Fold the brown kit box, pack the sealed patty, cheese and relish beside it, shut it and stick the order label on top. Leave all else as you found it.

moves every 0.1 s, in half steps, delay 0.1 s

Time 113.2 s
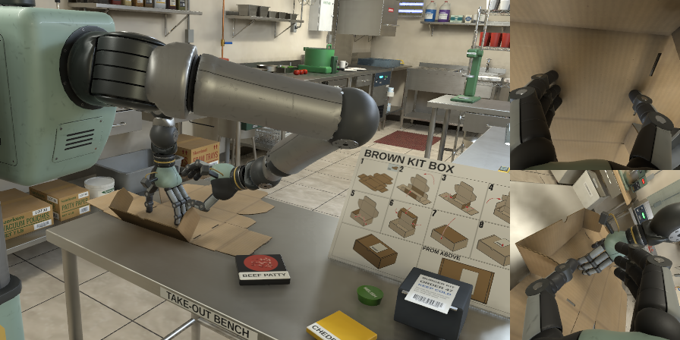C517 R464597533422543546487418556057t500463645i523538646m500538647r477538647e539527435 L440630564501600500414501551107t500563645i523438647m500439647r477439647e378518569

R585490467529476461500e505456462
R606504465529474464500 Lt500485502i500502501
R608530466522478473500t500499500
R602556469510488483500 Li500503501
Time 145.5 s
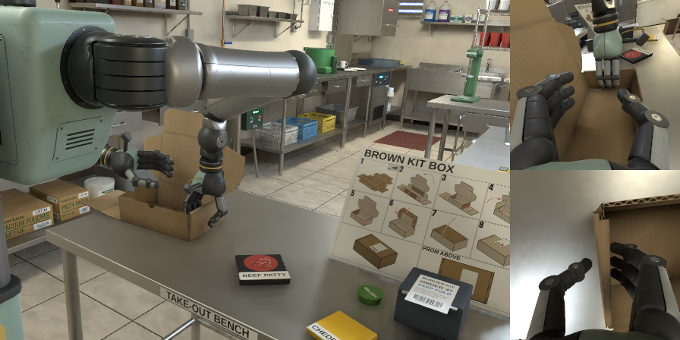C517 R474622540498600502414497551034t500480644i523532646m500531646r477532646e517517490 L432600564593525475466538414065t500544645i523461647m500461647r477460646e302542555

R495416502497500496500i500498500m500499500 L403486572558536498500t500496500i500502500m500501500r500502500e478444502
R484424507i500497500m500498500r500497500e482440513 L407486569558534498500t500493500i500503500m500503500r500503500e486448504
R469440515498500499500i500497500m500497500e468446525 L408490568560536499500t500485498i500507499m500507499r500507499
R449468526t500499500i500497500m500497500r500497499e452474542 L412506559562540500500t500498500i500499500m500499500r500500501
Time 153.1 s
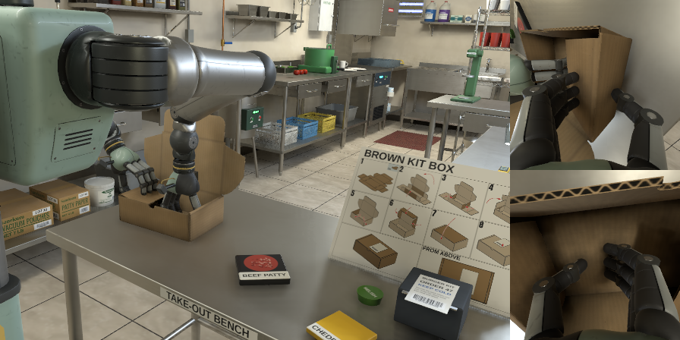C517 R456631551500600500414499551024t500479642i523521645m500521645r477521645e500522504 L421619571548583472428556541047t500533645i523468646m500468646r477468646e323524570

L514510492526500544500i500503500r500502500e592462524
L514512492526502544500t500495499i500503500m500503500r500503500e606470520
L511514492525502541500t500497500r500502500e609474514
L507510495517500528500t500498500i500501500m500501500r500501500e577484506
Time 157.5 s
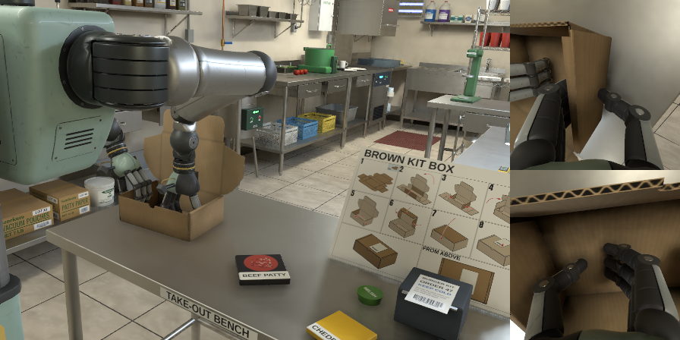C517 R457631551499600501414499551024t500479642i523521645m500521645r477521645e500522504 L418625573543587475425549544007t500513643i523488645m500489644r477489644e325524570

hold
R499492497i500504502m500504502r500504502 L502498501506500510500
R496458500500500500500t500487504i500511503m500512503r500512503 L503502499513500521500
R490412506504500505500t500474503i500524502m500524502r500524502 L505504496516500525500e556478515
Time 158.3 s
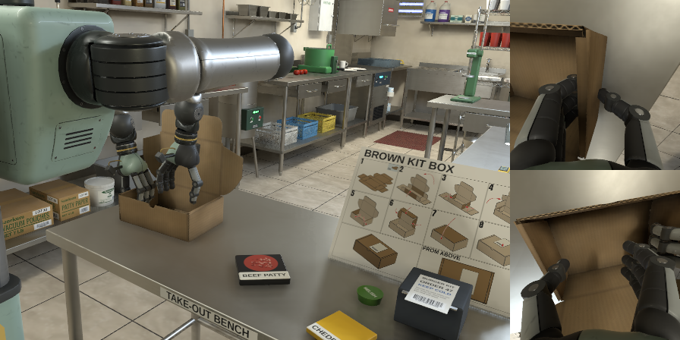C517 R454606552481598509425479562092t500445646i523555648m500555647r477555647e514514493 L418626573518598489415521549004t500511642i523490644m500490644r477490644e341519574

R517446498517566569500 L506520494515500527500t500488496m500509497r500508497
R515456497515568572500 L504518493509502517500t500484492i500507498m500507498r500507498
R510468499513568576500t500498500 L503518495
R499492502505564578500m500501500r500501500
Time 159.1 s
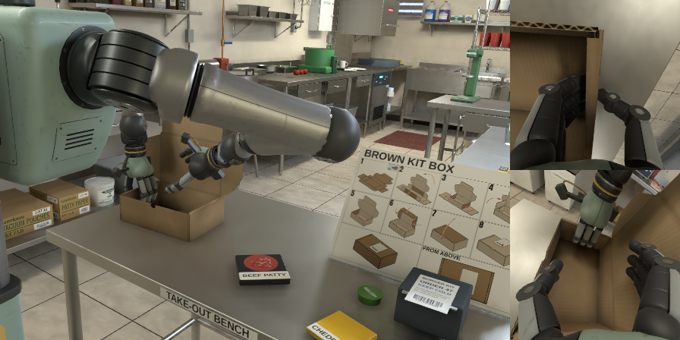C517 R452600554433540562549461578100t500440645i523558647m500558647r477558647e533547445 L419627573506600496414507550004t500510641i523489644m500489644r477489644e351517574

R462532515492540564500
R442526527495524538500
R429520538498510515500
R427514542e461538558
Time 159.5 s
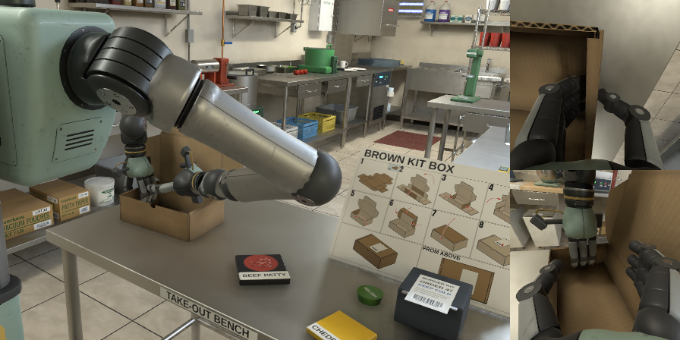C517 R441605560436523574572483567100t500440645i523558647m500558647r477558647e525563447 L419627573506600496414507550004t500510641i523489644m500489644r477489644e351517574

R431512537e465528556
R441510532e467524548
R455510523e473520536
R474514513
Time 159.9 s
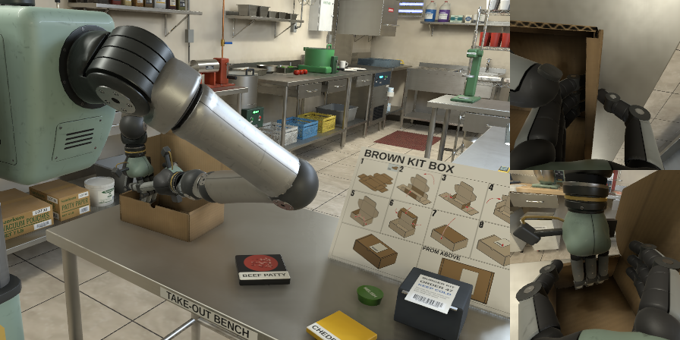C517 R429608567437522574572483567100t500440645i523558647m500558647r477558647e518568457 L419627573506600496414507550004t500510641i523489644m500489644r477489644e351517574

R493520505
R500522500
R501522498
R501524498
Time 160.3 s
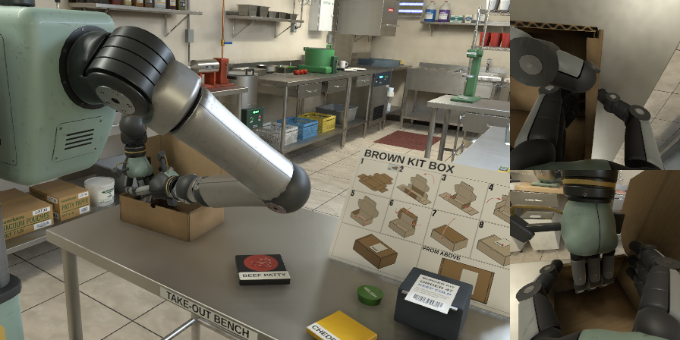C517 R427611568436522574572483567100t500440645i523558647m500558647r477558647e516570458 L419627573506600496414507550004t500510641i523489644m500489644r477489644e351517574

R501532498
R501542498
R501548498
R504548497
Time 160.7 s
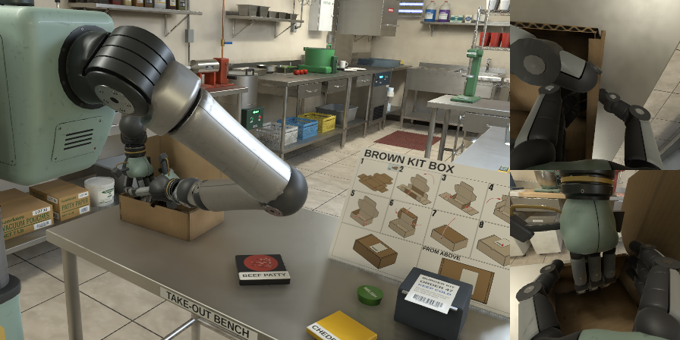C517 R427612568435519573572487568099t500441645i523558647m500558647r477558647e515572458 L419627573506600497414507550004t500510641i523489644m500489644r477489644e351517574

R504546497
Rt500498500
hold
R503540495
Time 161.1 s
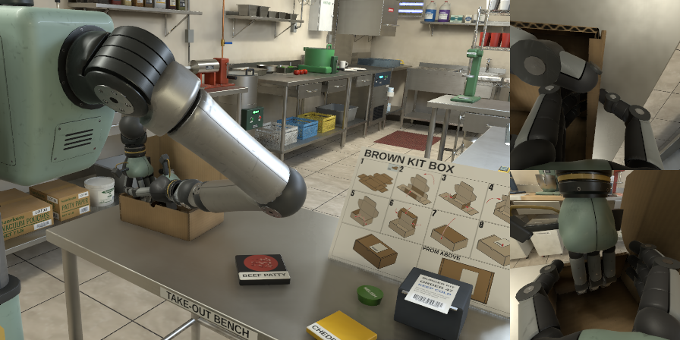C517 R427612568434519573572490568099t500441645i523558647m500558647r477558647e515572458 L419627573506600497414507550004t500510641i523489644m500489644r477489644e351518574

R505516491
R510492485e519482490
R524472477t500497500e532472479
R544456465e541462463
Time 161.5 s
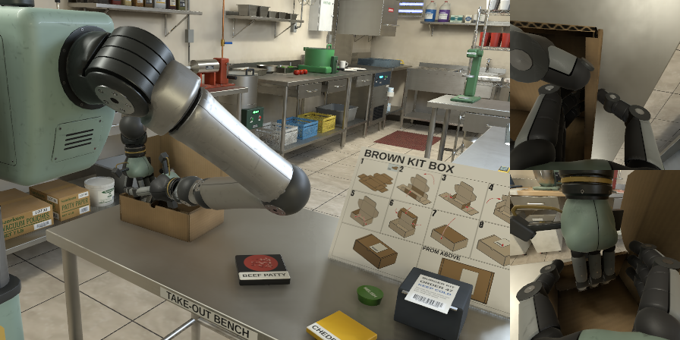C517 R430610565436523574573486567100t500440645i523558647m500558647r477558647e519569455 L419627573507600496414508550004t500510640i523488645m500489645r477489644e351517574

R572460453506498494500t500499500e549452445
R589472446507492492500t500501500e551444437
R580476455510476474500e548428463
R557474472513458452500
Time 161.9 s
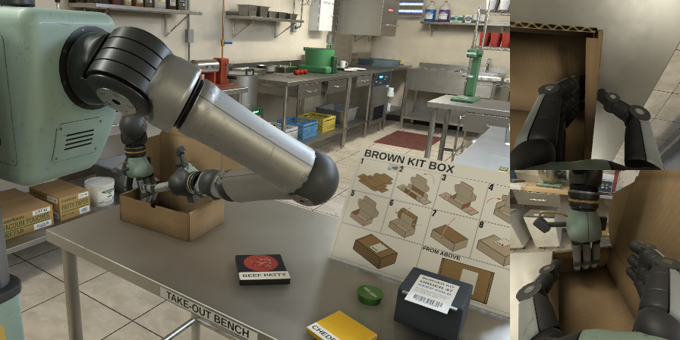C517 R446603555433526570565475572100t500440645i523558647m500558647r477558647e529557444 L419627573506600497414507550004t500510641i523488645m500489645r477489644e351517574

R536472485515442435500
R524472490516434426500
R522470494516432422500
R520472493517432420500
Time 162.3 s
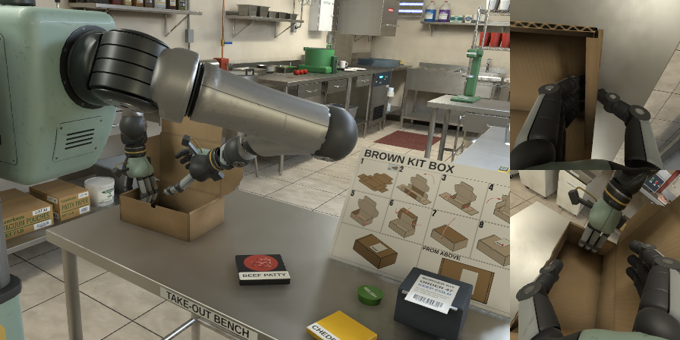C517 R453597552428555542508446584100t500440645i523558647m500558647r477558647e534537455 L419627573506600496414507550004t500510641i523488645m500489645r477489644e351517574

R518470492517430420500e481384599
R517470491515432419500
R517470491515432419500
R515474490514436425500
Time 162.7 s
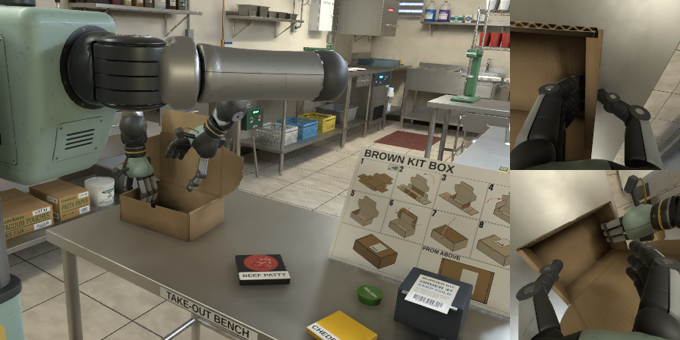C517 R457592549455587521438453563100t500440645i523558647m500558647r477558647e529513474 L419627573506600496414507550004t500510641i523488645m500489645r477489644e351517574

R510482494508458452500
hold
R503500499500498496500 L500514496
hold
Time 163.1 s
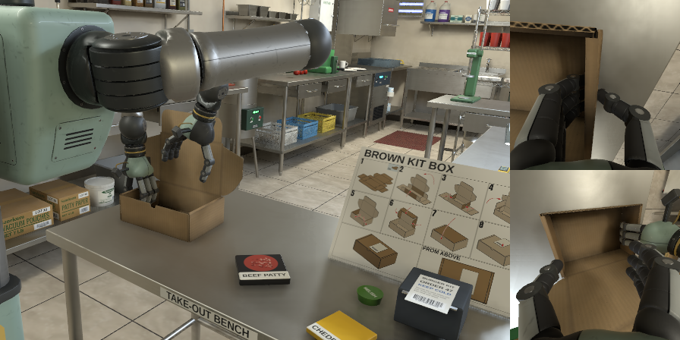C517 R459590549471594517419466548100t500440645i523558647m500558647r477558647e524505480 L419627573506600496414507550004t500510641i523488645m500489645r477489644e351517574

hold
hold
hold
hold
R499498497
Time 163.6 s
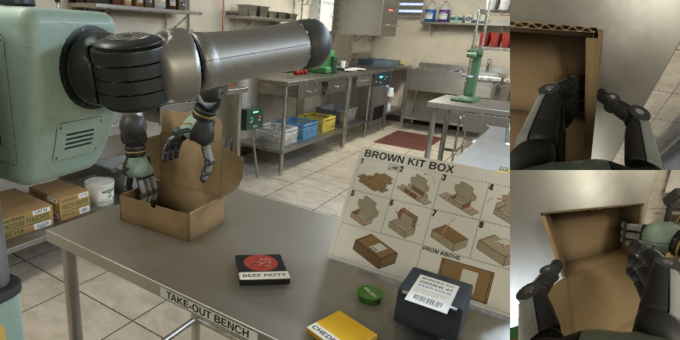C517 R459590549471594517419466548100t500440645i523558647m500558647r477558647e524505480 L419627573507600496414507550004t500510641i523488645m500489645r477489644e351517574

hold
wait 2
L500510496t500492497i500504499m500504499r500504499
L500506496t500501500i500501500m500501500r500501500
L500504496i500499500m500499500r500499500
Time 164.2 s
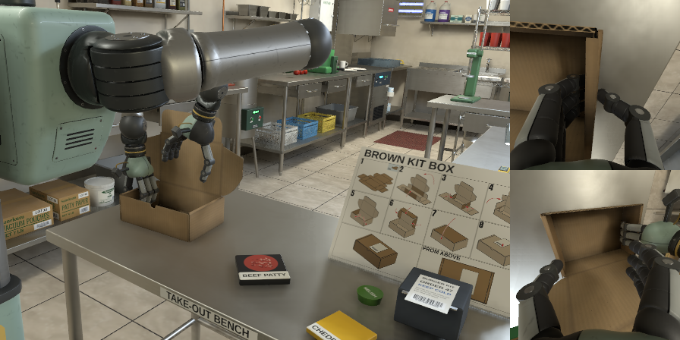C517 R459589549471594517419466548100t500440645i523558647m500558647r477558647e524505480 L419627573506600496414507550005t500511641i523488645m500488645r477489645e351517574

L500502496
L499500497t500500499i500499500m500499500r500499500
L499498497t500501500i500499500m500498500r500498500
Lt500505500i500494500m500494500r500494500
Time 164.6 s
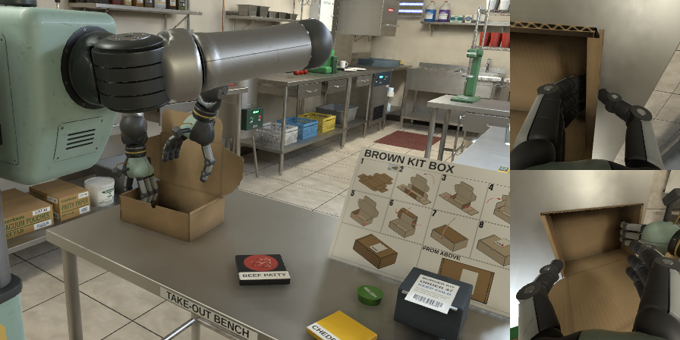C517 R459589549471594517419466548100t500440645i523558647m500558647r477558647e524505480 L419627573506600496414507551008t500513641i523487645m500487645r477487645e351517574

L499496497t500514503i500489501m500489501r500489501
L499480497t500519503i500486501m500486501r500486501
L498458499t500519503i500485501m500485501r500485501
L498434499t500517502i500486501m500485501r500485501e492458498
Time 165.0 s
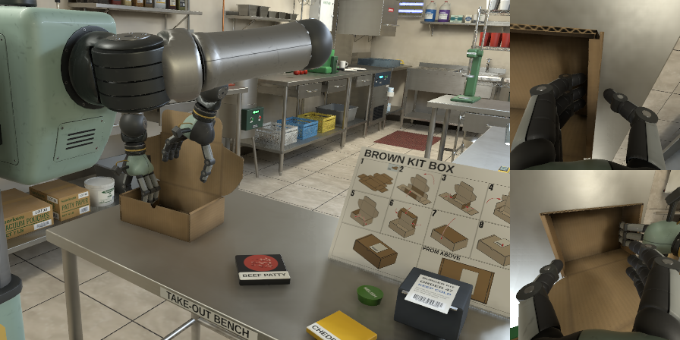C517 R459589549471594517419466548100t500440645i523558647m500558647r477558647e524505480 L419623573506600496414507550036t500528644i523474646m500474646r477474646e350515574

Re499498502 L499420497t500515502i500486501m500486501r500486501
L499410497t500514500i500487500m500487500r500487500
L500414500t500513500i500487500m500488500r500487500
L498448499m500491500
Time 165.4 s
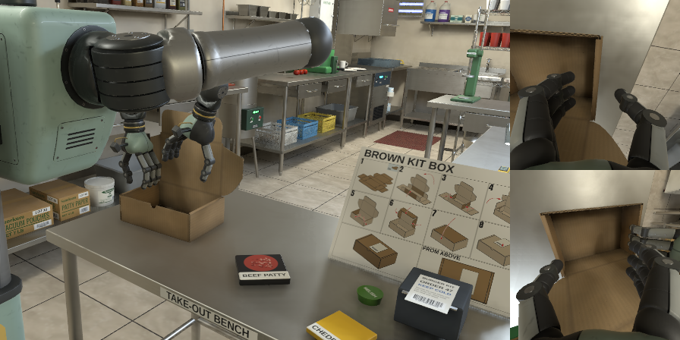C517 R459589548471594517419466548100t500440645i523558647m500558647r477558647e524504480 L419604573507600496414508550068t500543645i523458647m500458647r477458646e346504573

L498482499
hold
hold
hold
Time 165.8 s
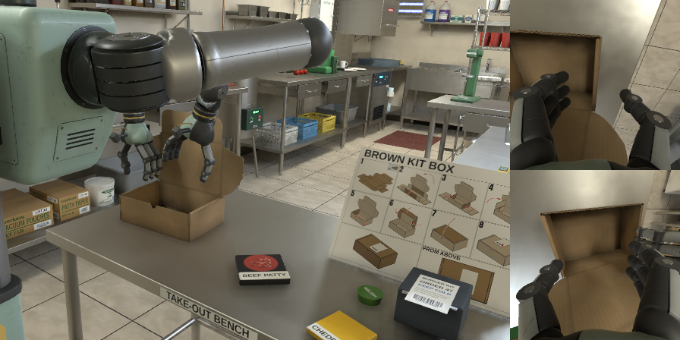C517 R459589549471594517419466548100t500440645i523558647m500558647r477558647e524504480 L419602573506600496414508550078t500549645i523453647m500453647r477453646e346503573

hold
L500498496
L498498495
hold
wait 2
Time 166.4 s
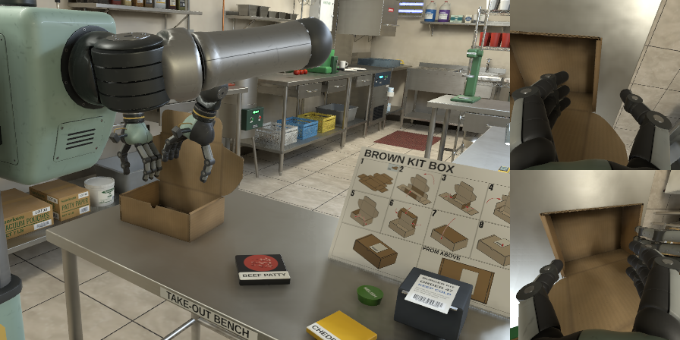C517 R459589549471594517419466548100t500440645i523558647m500558647r477558647e524504480 L419602572506600496414508550078t500549645i523453647m500453647r477453646e346503573

R501494498 L499494497
R501482498e500484500 L499480497e506484501
R499464497e500466500 L499464497e506466501
R497452496e499456502 L499452497e504456500
R497450496e500456500 L499448497e504456500
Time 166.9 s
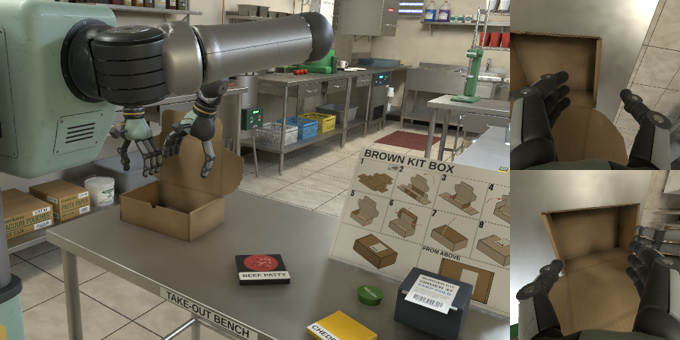C517 R459584549471594517419466548100t500440645i523558647m500558647r477558647e524498480 L419597572506600496414507550078t500549645i523453647m500453647r477453646e346496573

R499450497e500458500 L500450500e504458500
R501460498e499462502 L498460499e506462501
R500478500e498474503 L498478499e508474502
R498494499e498490503 Le508492502
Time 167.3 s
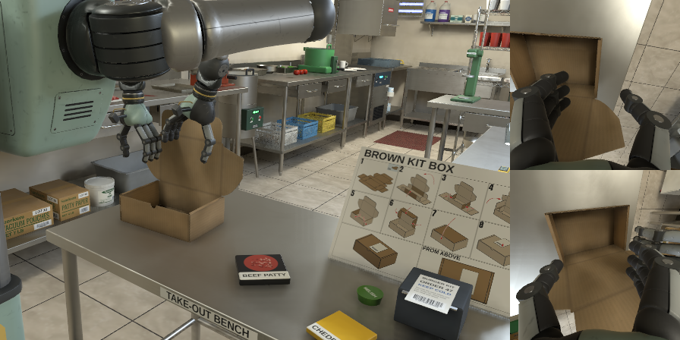C517 R459574549471594517419466548100t500440645i523558647m500558647r477558647e524489480 L419587572506600496414507550078t500549645i523453647m500453647r477453646e346487573

hold
L499498497
hold
hold
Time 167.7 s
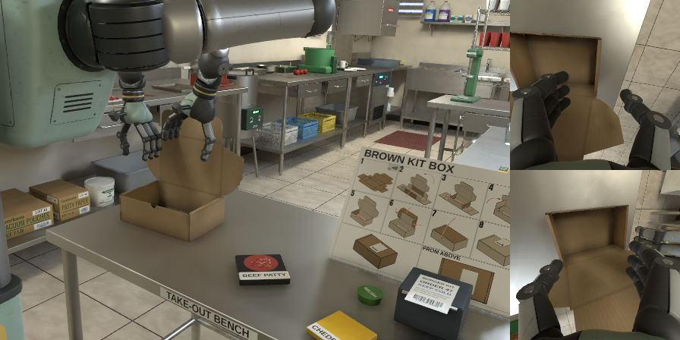C517 R459575549471594517419466548100t500440645i523558647m500558647r477558647e524489480 L419587573506600496414507550078t500549645i523453647m500453647r477453646e346488573

R530522462500488496500t500496500i500504500m500504500r500504500
R562546429500474488500t500493500i500508500m500508500r500508500
R578558413497468485500t500490500i500510500m500510500r500510500
R577556415497470485500t500492501i500511500m500511500r500511500e528508449
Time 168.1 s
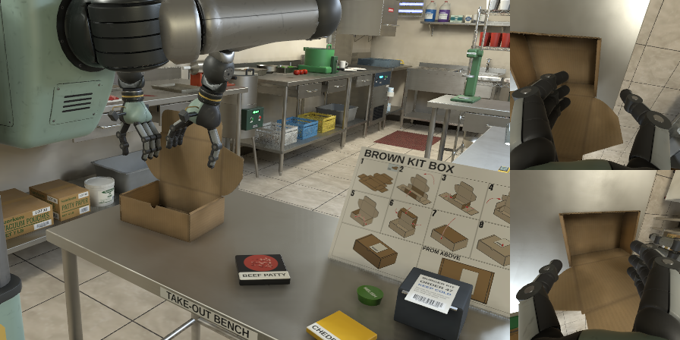C517 R468581539474596513412471538110t500436645i523563647m500563647r477563647e529492472 L418587573506600496414508550078t500549645i523453647m500453647r477453646e346488573

R574556415497470485500t500492501i500509500m500509500r500509500e526508448
R572556416498470483500e524512449
R572558416497470485500t500495500i500502500m500502500r500502500e522514448
R573558417497470485500t500497499
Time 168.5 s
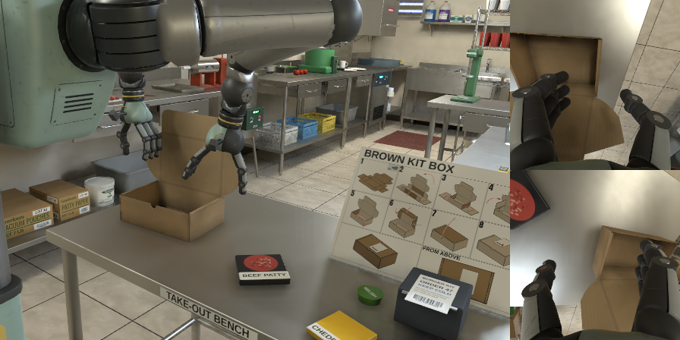C517 R484594520483598507403482517126t500427646i523574647m500574647r477574647e535494459 L419587573506600496414508550078t500549645i523453647m500453647r477453646e346488573

R573556417498470483500
R572556416498470483500
R572558416495470484500e515534440
R568552423497472485500e512534441
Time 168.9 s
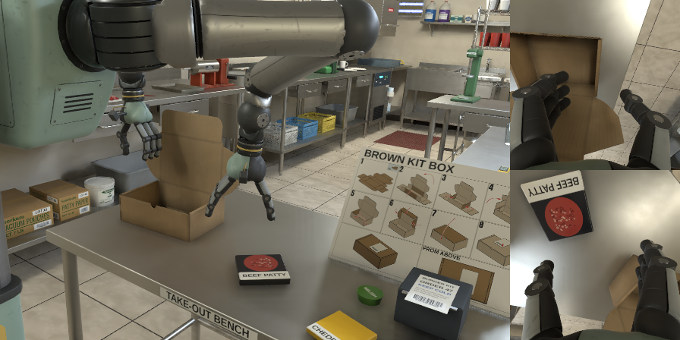C517 R500607502494600502400494494126t500425645i523574647m500574647r477574647e539500446 L419587572506600496414508550078t500549645i523453647m500453647r477453646e346488573

R542532450499482490500
hold
hold
hold
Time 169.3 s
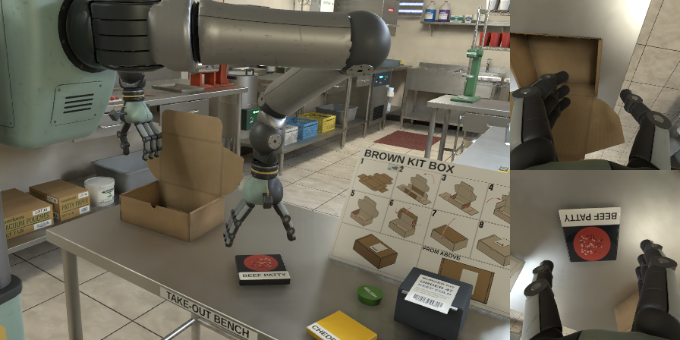C517 R508613494499600500401499484126t500424645i523574647m500574647r477574647e539502440 L419587572506600496414507550078t500549645i523453647m500453647r477453646e346488573

hold
hold
R498496499
hold
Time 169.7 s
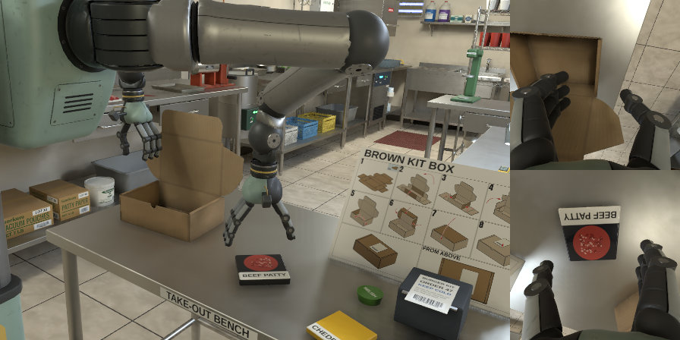C517 R508613494499600500401499484126t500424645i523574647m500574647r477574647e539502440 L419587572506600496414507550078t500549645i523453647m500453647r477453646e346488573

L496498500
R498498499
hold
hold
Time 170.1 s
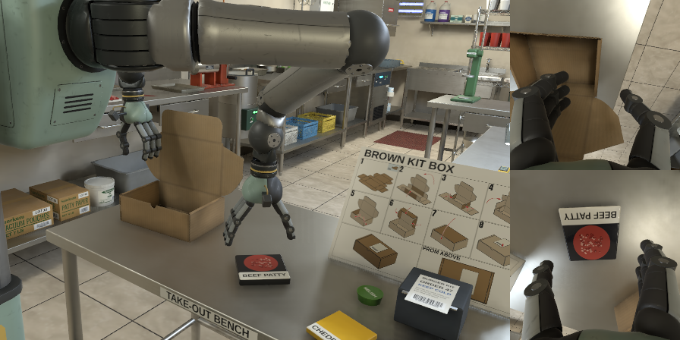C517 R508613494499600500401499484126t500424645i523574647m500574647r477574647e539502440 L419587573506600496414507550078t500549645i523453647m500453647r477453646e346488573

B500497494
B499493486
B499492486
L505496496502500501500
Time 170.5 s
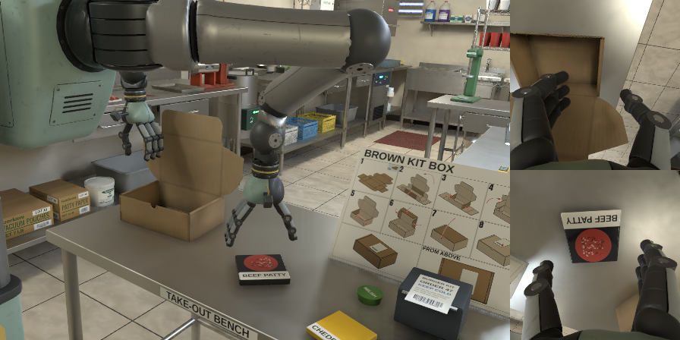C517 R510612490500600500401500486126t500424645i523574647m500574647r477574647e541502435 L423587571506600496415508553078t500549645i523453647m500453647r477453646e351488573

L499498497
hold
hold
hold
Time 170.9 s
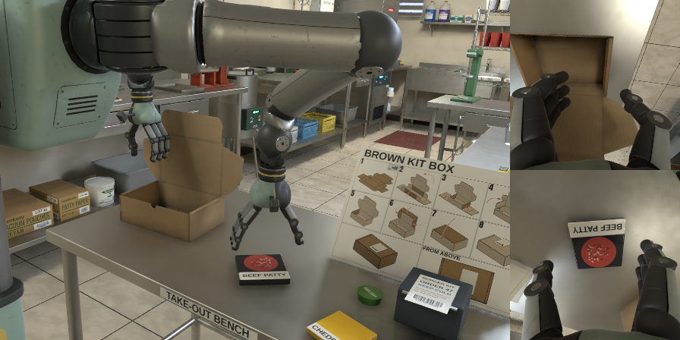C517 R511613489499600500401499487126t500424645i523574647m500574647r477574647e541502435 L424587570506600496415507553078t500549645i523453647m500453647r477453646e351488573

hold
hold
hold
L498498499
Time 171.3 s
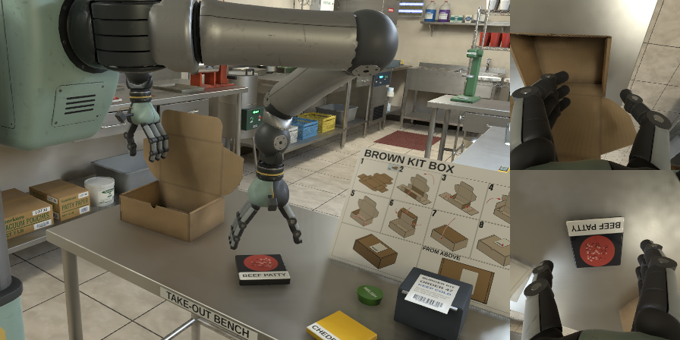C517 R511613489499600500401499487126t500424645i523574647m500574647r477574647e541502434 L425587570506600496415507553078t500549645i523453647m500453647r477453646e352488573

hold
R496508500 L478496506499498497500t500496500i500503500m500502500r500503500
R494530499 L434488525497490494500t500493500i500506500m500506500r500507500
R492548498 L394482539496484491500t500489500i500509500m500509500r500510500
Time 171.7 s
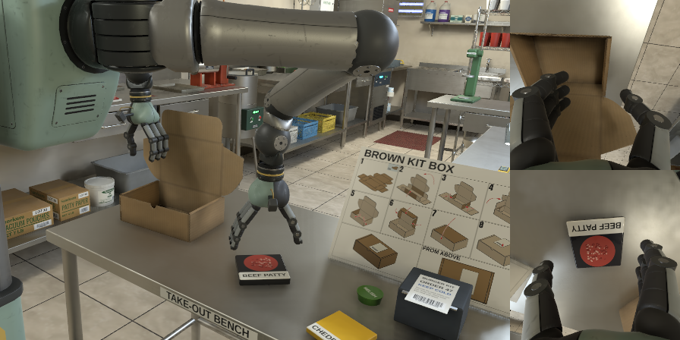C517 R511614489499600500401499487126t500424645i523574647m500574647r477574647e541503436 L421586572507600496415508552076t500548645i523454647m500453647r477454646e343488572

R487552499 L379480545495482488500t500489500i500511500m500511500r500511500
R489552499499500497500 L378480547494482490500t500489500i500512500m500512500r500512500e370508462
R494548499e495534518 L381480546494482490500t500489500i500512500m500512500r500511500e380508452
R498540499e496534507 L403484538496484491500t500495500i500502500m500502500r500502500e408512456
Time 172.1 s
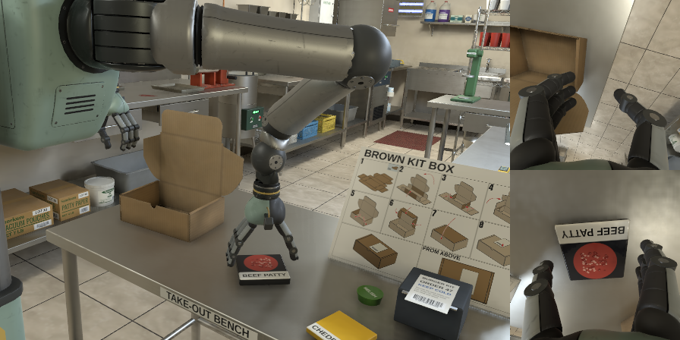C517 R510626489500600499401500487126t500424645i523574647m500574647r477574647e540510440 L396582582516598493410517539053t500536645i523466647m500466647r477466647e313490564

R499530497 L450492516t500499500i500501500m500501500r500501500
R501520498 L487496502t500499500i500502500m500502500r500502500
L503498499499500502500t500497500i500502500m500502500r500502500
Lt500488498i500506499m500507499r500506499
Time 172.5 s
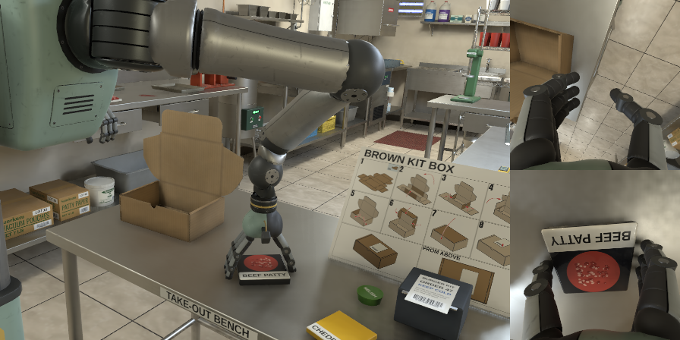C517 R509631489500600499401500487126t500424645i523575647m500575647r477575647e540513441 L386581585520598493408521534046t500533645i523470647m500469647r477470647e307491560

Ri500499500m500499500 Lt500498500i500502500m500502500r500502500
Lt500496499i500503499m500503499r500502499
Ri500498500 Lt500502500i500500501m500500501r500500501
Rm500498500r500498500 Lm500501500
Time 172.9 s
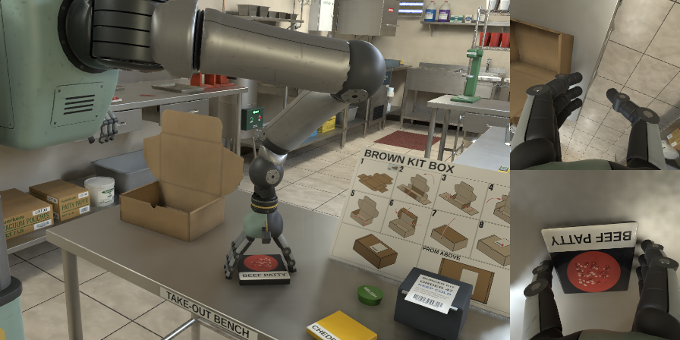C517 R510631489500600500401500487126t500424645i523575646m500575646r477575646e540513441 L386581585520598492408521534037t500527644i523473647m500473647r477473646e308491561

L504498497m500499500
Ri500498501m500498501 L505498498t500501501m500500499
hold
Rt500501501r500498501 Li500500499
L499498497
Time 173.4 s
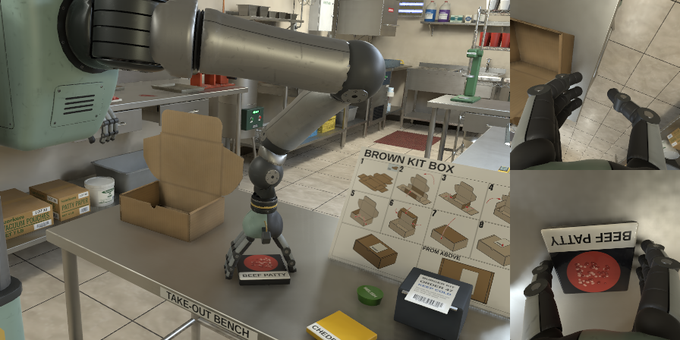C517 R509631489500600500401500487126t500424645i523575646m500575646r477575646e540513441 L387581585520598492408521534038t500529645i523473647m500473646r477473647e308491561

Rt500502501i500496501m500497501r500496501 Lm500500501
Rt500505500i500494500m500494500r500493500
R501500498t500508500i500491501m500491501r500491501
Rt500512500i500489500m500489500r500489500
Rt500512500i500488500m500488500r500488500
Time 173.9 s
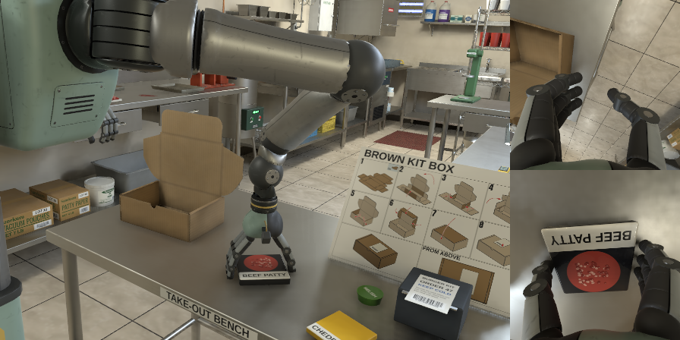C517 R509631489500600500401500487123t500428645i523569646m500569646r477568646e540513441 L387581585520598492408521534038t500529645i523473646m500473647r477473647e308491561

R502502497t500511500i500487500m500488500r500487500
Rt500504501i500494501m500494501r500494501
Rt500500501i500498501m500498501r500498501
Rt500506503i500496501m500496501r500496501
R500504496t500513504i500493502m500493502r500493502
